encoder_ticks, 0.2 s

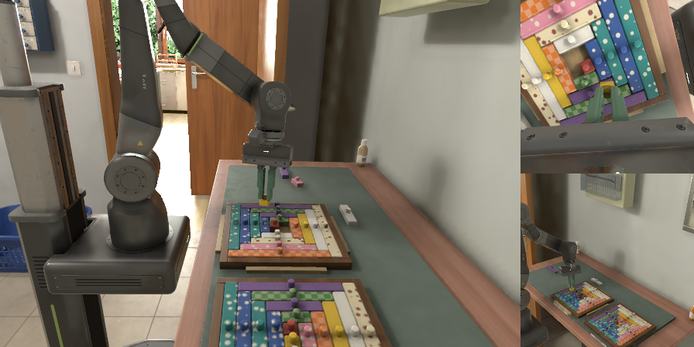R joints -9 13 112 -10 57 -57, 381 -47 92, -3 -15 -99, -95 31 -2, 10. Torso joints 501. Base. Camera 326 -777 427, 5 93 -36, 100 -4 4
1945,2200,3327,1935,2702,1400,10,501,0,0,2048

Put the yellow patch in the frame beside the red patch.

1994,2225,3319,1883,2680,1287,7,501,0,0,2048
